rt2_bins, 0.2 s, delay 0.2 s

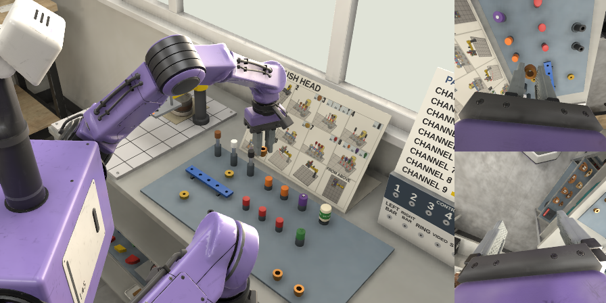R 380 -188 333, 0 0 -100, 0 100 0, 94. L 460 463 203, 1 0 -100, -92 -39 0, 22. Base. Camera 398 -591 1001, -3 79 -61, 100 3 0

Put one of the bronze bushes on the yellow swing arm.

0 128 128 128 128 128 128 0 99 152 139 128 128 137 254 128 128 128
